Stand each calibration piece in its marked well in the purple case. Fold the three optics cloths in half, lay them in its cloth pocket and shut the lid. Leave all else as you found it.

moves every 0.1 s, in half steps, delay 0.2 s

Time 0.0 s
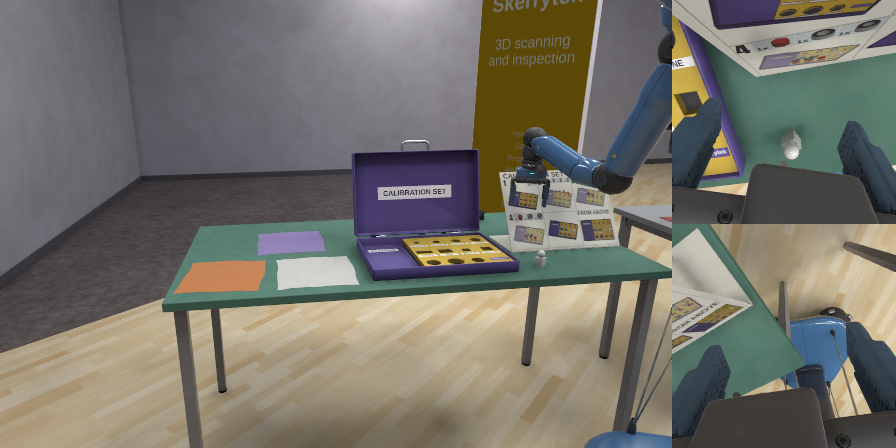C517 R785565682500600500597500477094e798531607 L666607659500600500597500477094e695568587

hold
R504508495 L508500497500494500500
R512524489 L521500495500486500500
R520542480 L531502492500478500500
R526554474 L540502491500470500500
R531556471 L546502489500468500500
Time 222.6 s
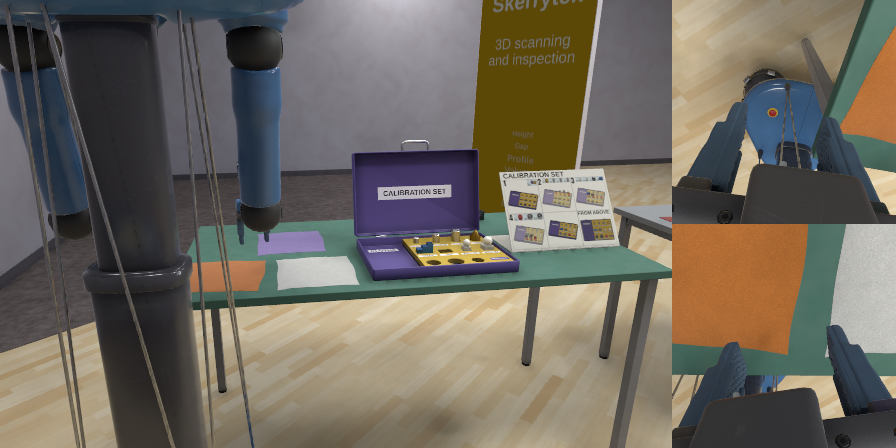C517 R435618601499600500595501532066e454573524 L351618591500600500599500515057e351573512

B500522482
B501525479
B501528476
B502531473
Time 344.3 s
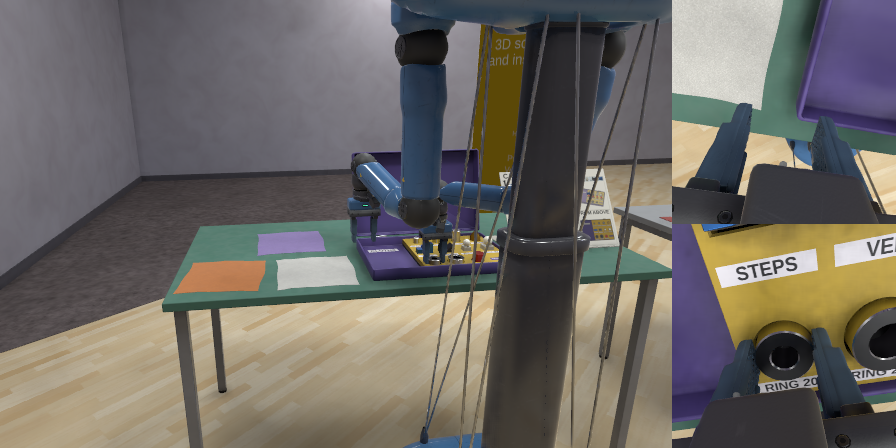C517 R577642615500600500599500514044e638572564 L520619604500600500599500513050e549574531

R500500500
hold
hold
hold
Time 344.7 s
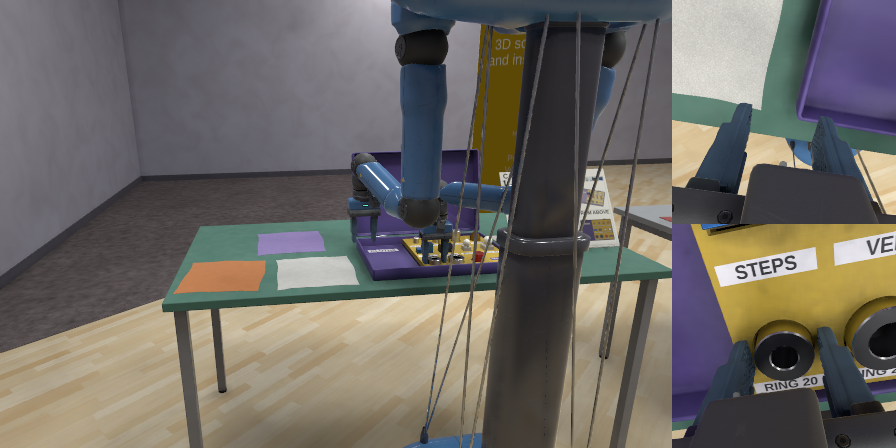C517 R577642615500600500599500514052e638572564 L520619604500600500599500513050e549574531

hold
R500474500
R500448500 L503500500
R501434509501504502500 L518500504500504500500
R506432523498508501500 L536500509500510500500
R512452551498516501500 L551502513500516500500
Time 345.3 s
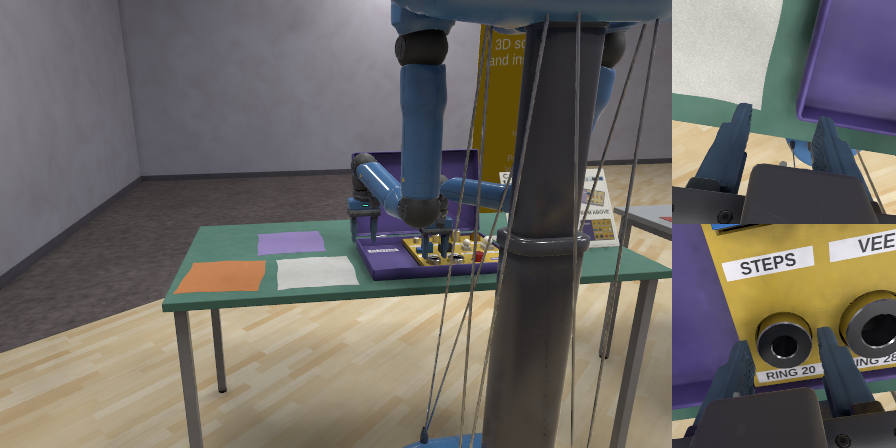C517 R577636615500600500599500514052e639572564 L520619604500600500599500513050e549574531

R517476579500524500500 L560502516500518500500
R521488591499528498500 L564502518500518500500
R520490594500528500500 L566504520502518499500
R519490592502528499500 L566504520502518499500
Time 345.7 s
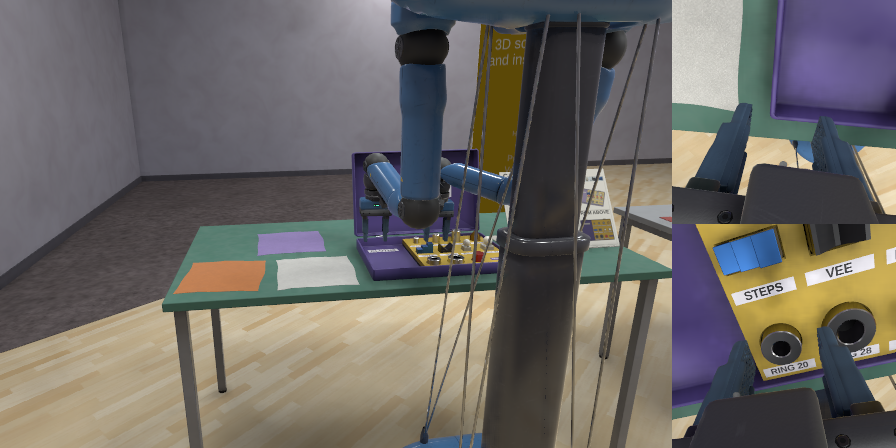C517 R580626625499600500600501502052e637571569 L530620606500600499600500503050e548574530

R519490589502528499500 L564502518499518498500
R519488585500528500500 L566502517499520498500
R517490579500526500500 L566502517502520499500
R514492564502520499500 L564502518502518499500
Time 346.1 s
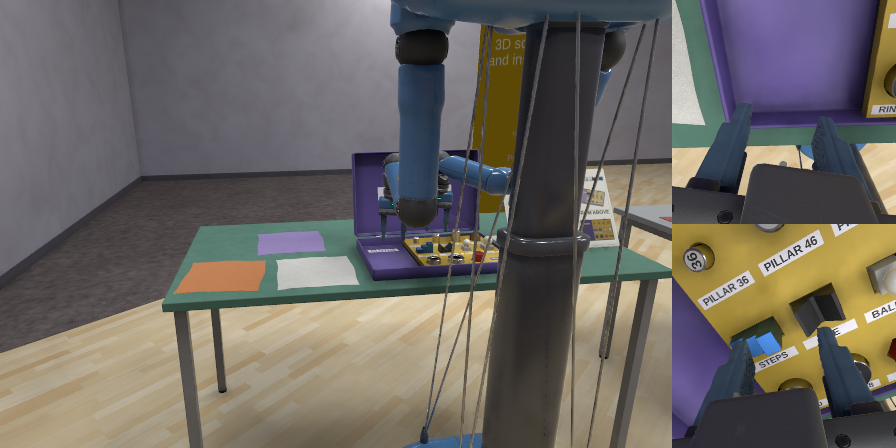C517 R584624646500600500598500480052e632567582 L545621611499600499599500489050e547574532

R510494545502514499500 L564502518499518498500
R505496524 L562502517499518498500
L556502514502516499500
R502498499501500502500 L544502510502512499500
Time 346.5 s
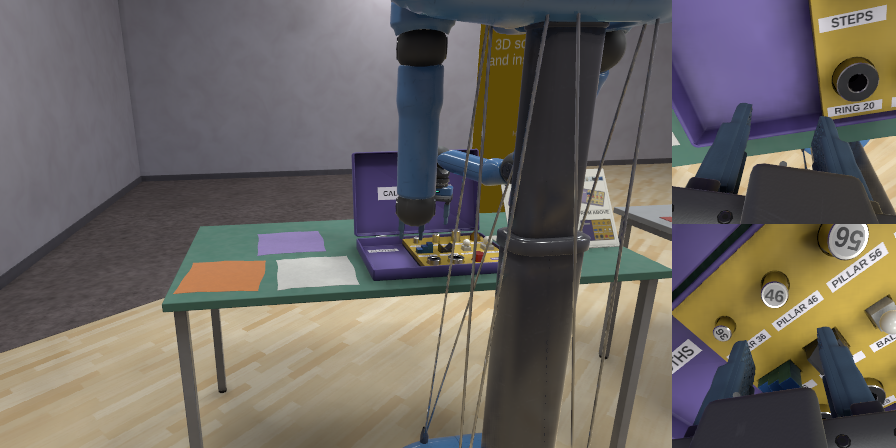C517 R588622660500600500593500464052e629561592 L560621615499600500597500474050e547574537

L532500507500508500500
L518500504499506498500
hold
L500500500502500499500
